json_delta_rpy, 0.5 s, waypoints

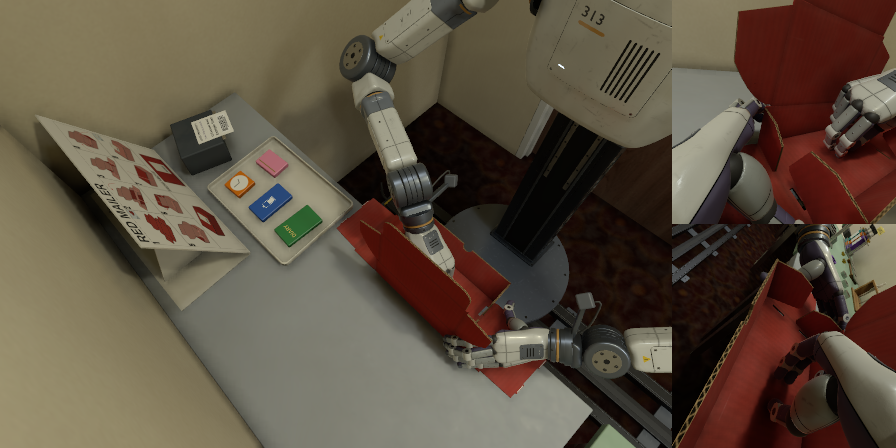R 437 -25 838, 21 1 -98, 12 99 3, 23, tips 15 30 123, 23 67 124, 6 69 125, -9 41 64, -21 40 58. L 438 102 841, -4 -82 -57, -95 21 -24, 96, tips 15 36 106, 21 -131 106, 4 -130 108, -12 -131 105, -31 -125 83. Base. Camera 760 143 1725, -27 -39 -88, -74 67 -8

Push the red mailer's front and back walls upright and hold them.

{"right": {"position": {"x": 0.1, "y": -5.3, "z": -12.3}, "rotation": {"roll": -1.2, "pitch": 0.4, "yaw": -0.1}, "grip": 0.31, "thumb": {"thumb_x": 0.2, "thumb_y": -4.1, "thumb_z": 1.2}, "index": {"index_x": 0.6, "index_y": 2.6, "index_z": 1.2}, "middle": {"middle_x": 0.0, "middle_y": 0.1, "middle_z": 0.0}, "ring": {"ring_x": 0.0, "ring_y": 0.0, "ring_z": 0.1}, "little": {"little_x": 0.3, "little_y": 0.0, "little_z": 0.1}}, "left": {"position": {"x": -0.8, "y": -16.9, "z": 1.0}, "rotation": {"roll": -2.0, "pitch": 3.1, "yaw": 14.3}, "thumb": {"thumb_x": -0.3, "thumb_y": -0.4, "thumb_z": 0.9}, "index": {"index_x": 1.1, "index_y": 3.6, "index_z": 3.3}, "middle": {"middle_x": -0.7, "middle_y": 0.1, "middle_z": 0.0}, "ring": {"ring_x": 0.1, "ring_y": -0.1, "ring_z": -0.1}, "little": {"little_x": 0.3, "little_y": -0.2, "little_z": -0.1}}, "base": {"forward": -0.1, "left": 0.2, "turn_left": 0.0}}
